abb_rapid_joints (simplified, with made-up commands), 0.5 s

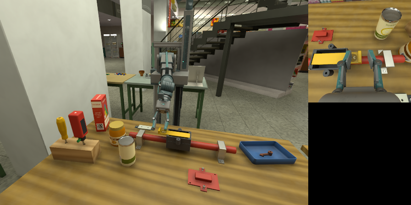R joints -10 83 106 109 -14 -33 -161, 886 119 109, 78 0 -63, 0 -100 0, 44. Torso joints 700. Base. Camera 1471 239 485, -89 -23 -39, -24 97 0
MoveAbsJ [-10.2,82.9,106.1,108.8,-14.4,-33.3,-161.3], v10, fine, tool0;
g_MoveTo 43.6;
Set_torso [700.1];
Set_base [0.0,0.0,0.0];

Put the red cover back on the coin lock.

MoveAbsJ [-15.8,84.2,142.8,145.4,-21.5,-35.5,-152.3], v300, fine, tool0;
g_MoveTo 76.5;
